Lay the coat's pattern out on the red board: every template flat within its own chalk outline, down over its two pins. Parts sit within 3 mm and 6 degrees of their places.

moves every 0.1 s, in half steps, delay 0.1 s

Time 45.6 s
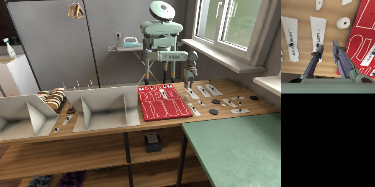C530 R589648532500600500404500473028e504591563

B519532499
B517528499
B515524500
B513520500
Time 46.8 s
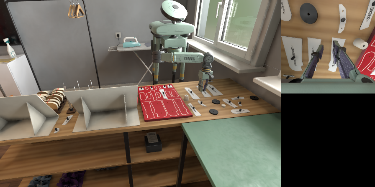C530 R611648521500600500404500473028e527591552

R486518451500496500500
R479526434500494500500
R477530424500494500500
R477528424500494500500
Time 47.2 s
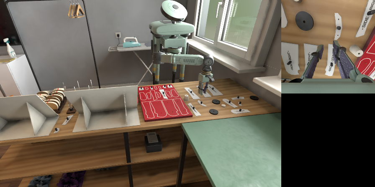C530 R609650514500600500404500471028e527594551

R481522440
R487516460498496501500
R494512480
R497512492
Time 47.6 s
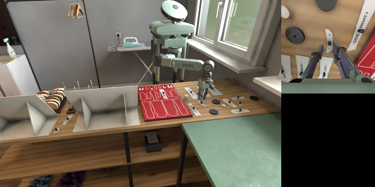C530 R605656499500600501405500468028e530597548

R499510498
hold
hold
hold
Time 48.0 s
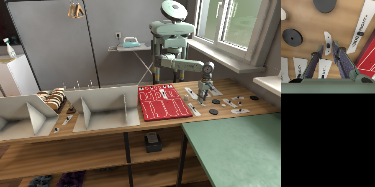C530 R605658498499600500406499467028e530598548

R500510500
R501520502499500498492
R499524503
R498518501500500500472
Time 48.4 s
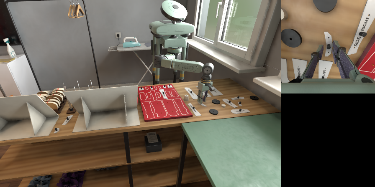C530 R605660499500600499406500467026e529599548

hold
R502502499
hold
hold
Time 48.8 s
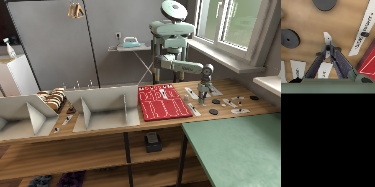C530 R605662499500600500406500467009e529600548

hold
R500498500
R500486500
R498466501500498500500
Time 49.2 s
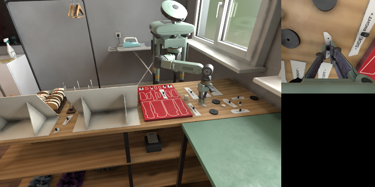C530 R605662499500600500406500467009e529600548

R488438504500488500500
R474418511500476500500
R453420520500456500500
R436436527503438501500
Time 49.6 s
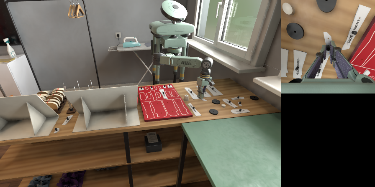C530 R601648500500600499410500456009e527595550

R424462531503422501500
R421484533503412501500
R419496534500408500500
R421500533500410500500e441506555
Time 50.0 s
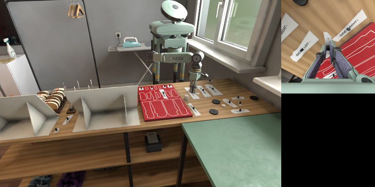C530 R586641506500600499448500415009e516594559

R421502533501410502500e445502557
R421500533501410502500e451506556
R421500533503410501500e451494566
R421500533503410501500e453498566
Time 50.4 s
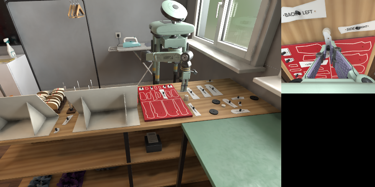C530 R569641513500600499510499400009e503596571

R421500533500408500500e458492570
R422500532500410500500e462500568
R419500534501408502500e464500571
R421500533501410502500e470496569
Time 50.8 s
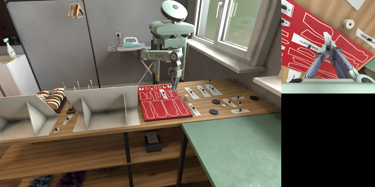C530 R553641520501600499568499427009e494595585

R422502532501410502500e472504568
R421506533500410500500e477498569
R425524532500420500500e478512566
R432540528501432502500e480526555
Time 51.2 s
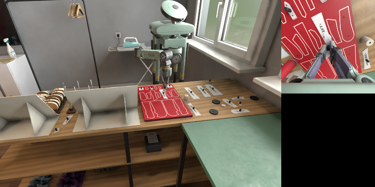C530 R536642526501600500598499481009e488596599

R450552520501452502500
R467554513501468502500
R487540506500486500500
R497524502
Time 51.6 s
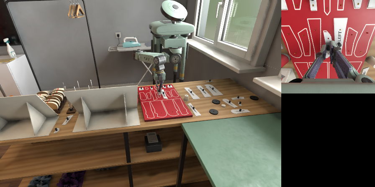C530 R527653530500600500599500512009e484602609

hold
R500504500500500500500
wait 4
R499502498500502500500
R499508498
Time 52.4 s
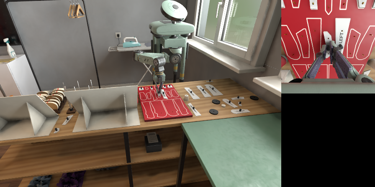C530 R527655530500600500599500513009e484604609

R501510497
R500510500
R500510500
R500508500
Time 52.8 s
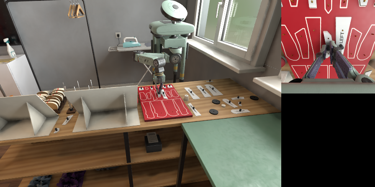C530 R527656530500600500599500512009e484605609

R500506500
hold
hold
R500502500500500500512
